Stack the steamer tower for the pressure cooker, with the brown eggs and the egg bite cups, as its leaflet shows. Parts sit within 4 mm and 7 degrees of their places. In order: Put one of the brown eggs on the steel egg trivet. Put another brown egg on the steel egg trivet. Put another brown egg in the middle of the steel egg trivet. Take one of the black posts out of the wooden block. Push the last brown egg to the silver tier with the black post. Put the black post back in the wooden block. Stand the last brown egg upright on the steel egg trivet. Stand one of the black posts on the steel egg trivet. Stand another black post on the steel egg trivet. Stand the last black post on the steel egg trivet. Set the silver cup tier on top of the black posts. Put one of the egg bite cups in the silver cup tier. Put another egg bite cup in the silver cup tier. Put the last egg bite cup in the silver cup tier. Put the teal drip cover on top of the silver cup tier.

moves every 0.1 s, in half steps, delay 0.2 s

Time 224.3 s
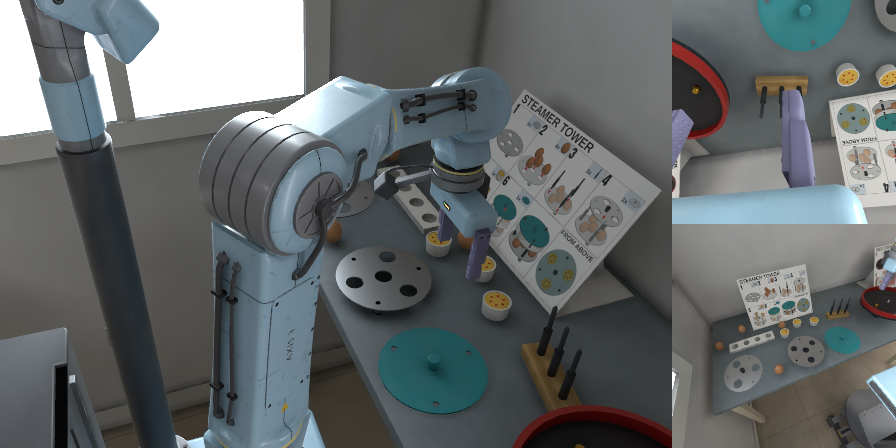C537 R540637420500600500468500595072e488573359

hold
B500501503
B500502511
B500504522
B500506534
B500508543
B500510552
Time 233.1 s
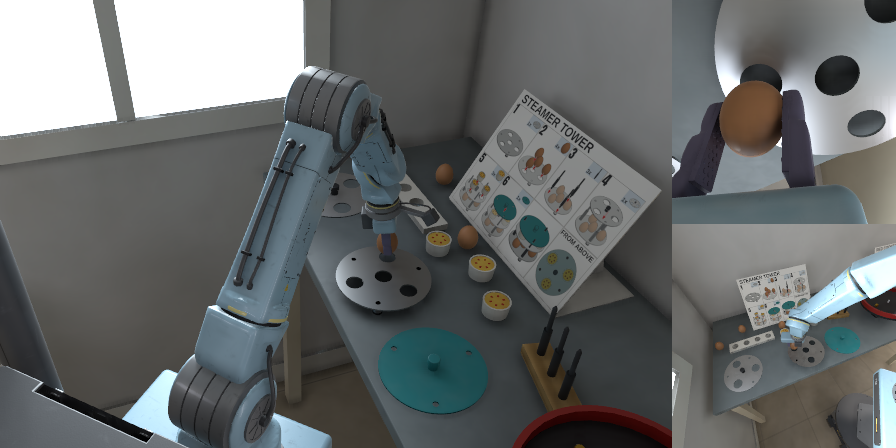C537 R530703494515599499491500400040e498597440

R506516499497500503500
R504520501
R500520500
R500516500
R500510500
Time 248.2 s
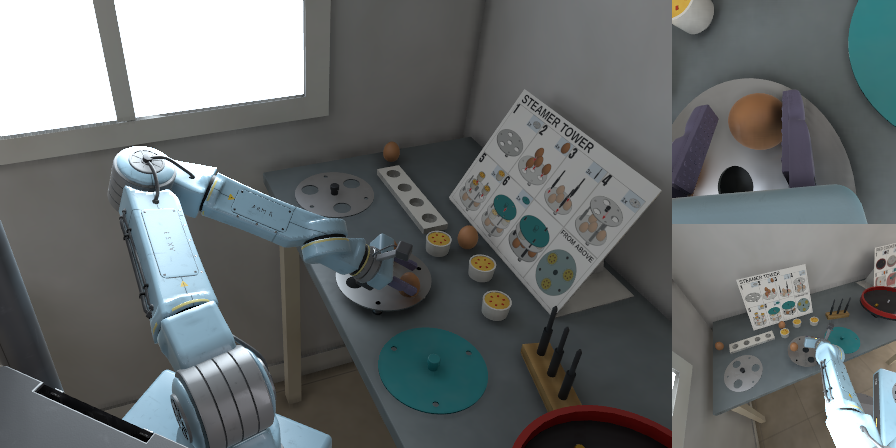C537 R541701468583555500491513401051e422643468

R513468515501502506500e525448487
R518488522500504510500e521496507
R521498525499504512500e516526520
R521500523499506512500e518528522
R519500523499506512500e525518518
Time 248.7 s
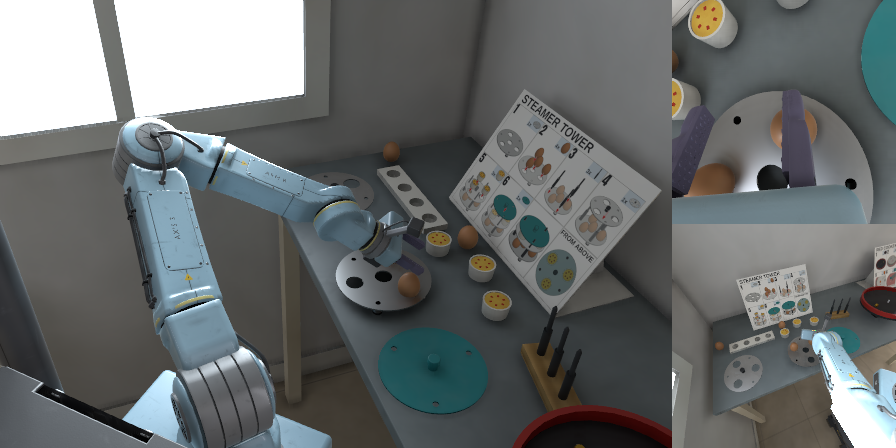C537 R544694472579561498488512402054e427633466

R524502530500506518500e537512518
R535504545502510527500
R542506552503512531500
R542506552503514533500
R540506550504514536500
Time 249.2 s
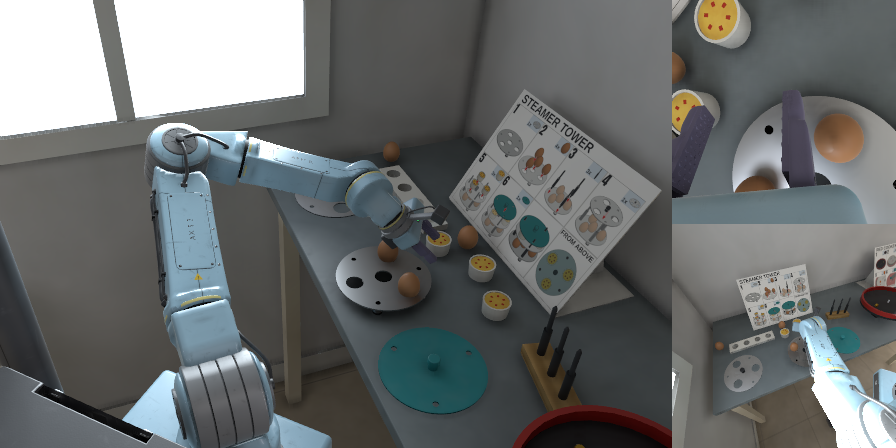C537 R553695482563577492477509403054e441638473

R540506550505514534500
R540508552507514532500
R537508553509516533500
R543508555509516533500
R543508557509514531500
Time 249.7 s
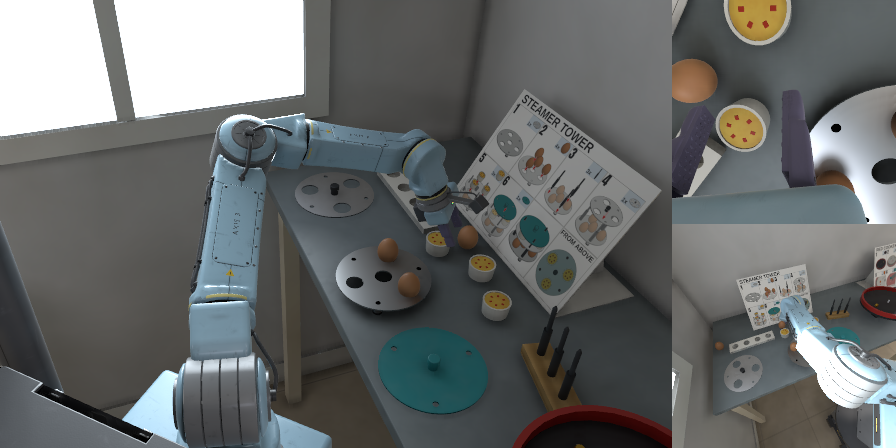C537 R563697495538592489463504407054e463635476

R538508551508512526500
R529508537508508518500
R517506524506506512500
hold
hold
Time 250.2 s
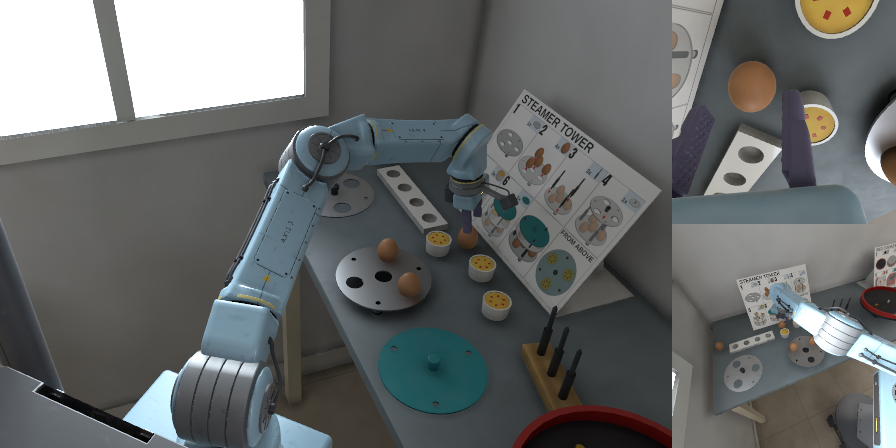C537 R573699508514599492452500412054e495638472

hold
hold
R500514502
R499530504
R499540504
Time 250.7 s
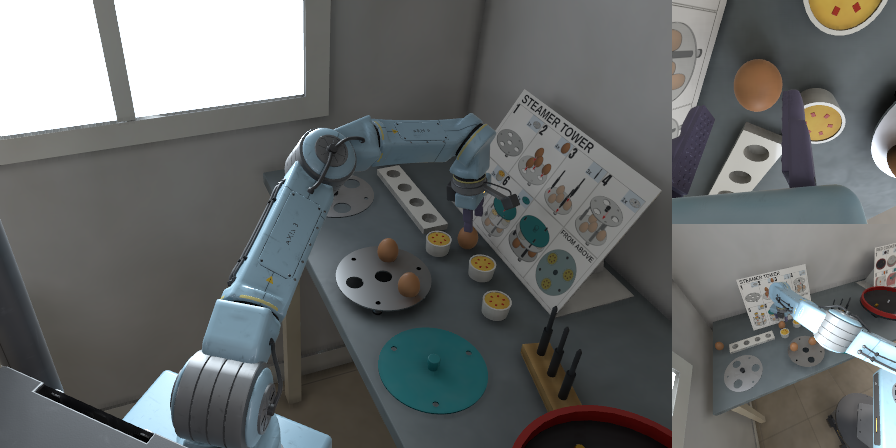C537 R573700508513599493451500413054e495639472

R497542503
R497536503
R498528502
R500520500
R500512502
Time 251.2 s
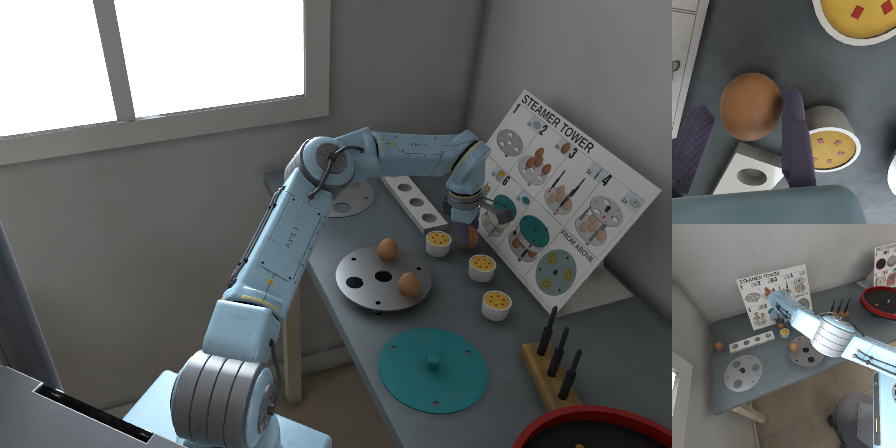C537 R572709509513599493452500413054e495644474

R500506502
R500502500
R500500500500500500483
hold
hold
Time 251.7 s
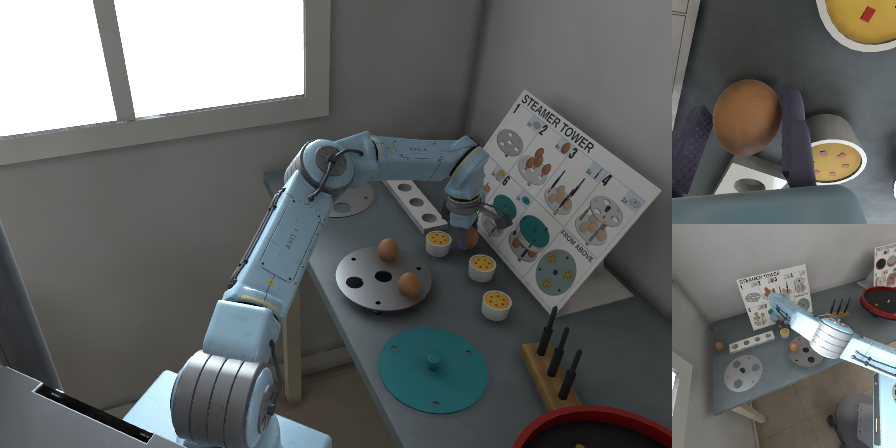C537 R572712510513599493452500413054e495645475

hold
hold
hold
R500488500500500500495
R498470498500502500500
R484450490500512500500
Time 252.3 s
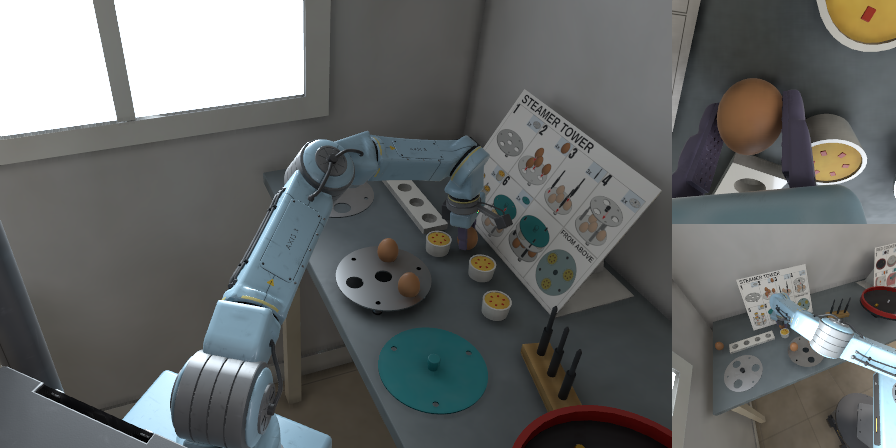C537 R572711510513599493452500412041e495645475

R464438480500522500500
R441444468500528500500
R427458461500534500500
R421472458500536500500
R421480458500536500500
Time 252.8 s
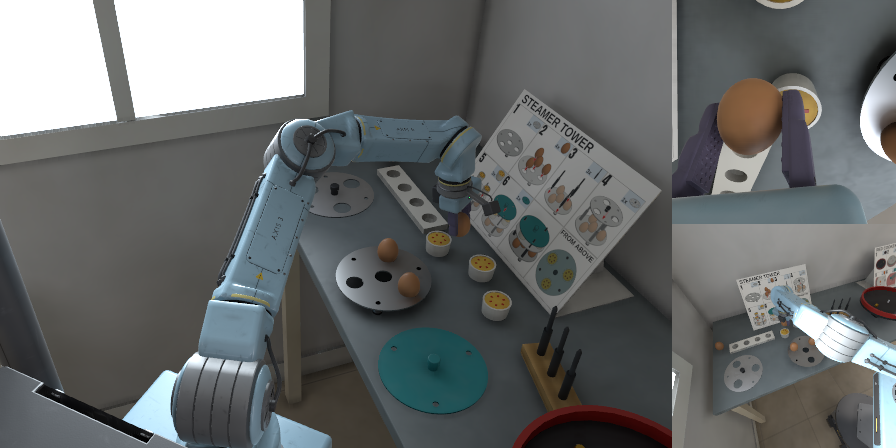C537 R561697503512599491434501425041e482632473

R423488458500538500500
R423492458500538500500
R422498456498536498500
R420504455498536498500e421488488
R417518457500536500500e425494489
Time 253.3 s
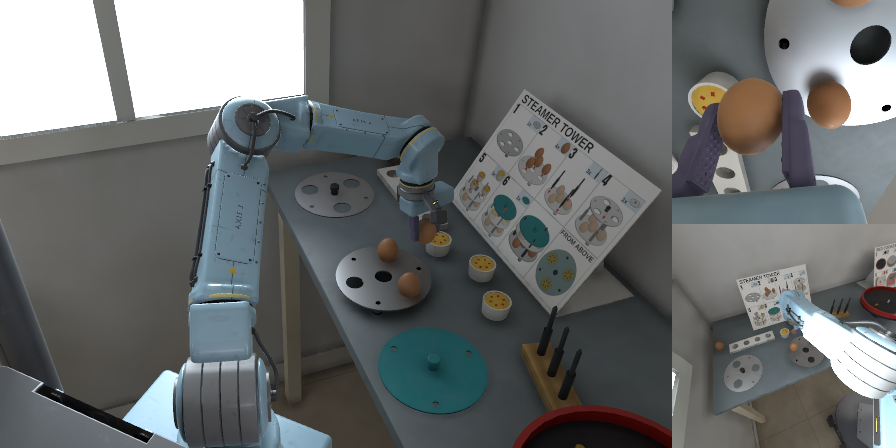C537 R539694491509599488412502452041e461623469

R425530459500534500500e432500491
R449536472500524500500
R472538486500516500500
R491524494
hold
